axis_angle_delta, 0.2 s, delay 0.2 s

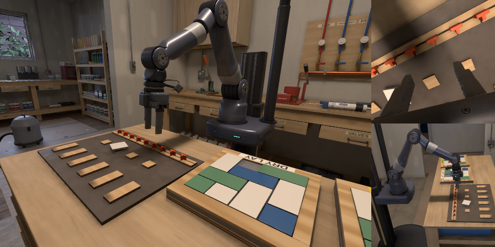R 574 -44 105, 8 -1 -100, 20 98 1, 61. Base. Camera 968 419 290, -75 -61 -27, -63 77 2

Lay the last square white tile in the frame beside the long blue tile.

position: 4.1 -10.0 -1.8; rotation: 0.07 0.51 -0.86 7.4
base: 0.0 0.0 0.0
